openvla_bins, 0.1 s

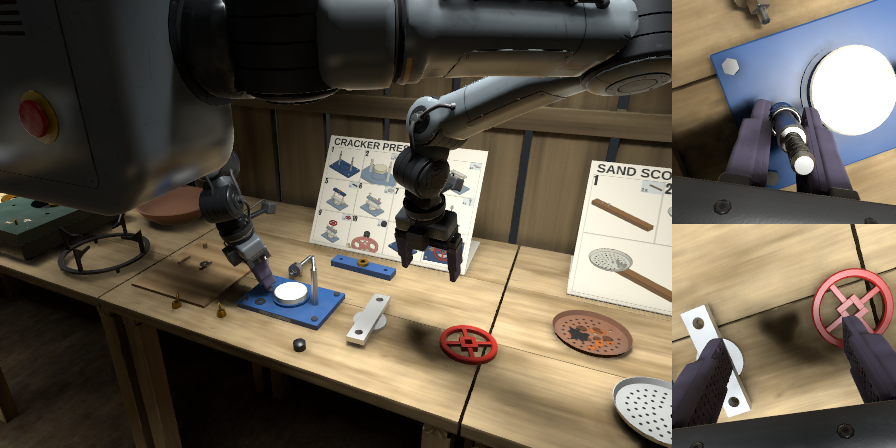R 174 76 884, 19 76 62, 82 22 -53, 84. L -156 118 1053, 32 76 57, 57 33 -76, 23. Base. Camera 595, -2 -91 -42

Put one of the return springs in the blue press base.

128 128 128 128 128 128 230 128 128 128 128 128 128 100 128 128 128
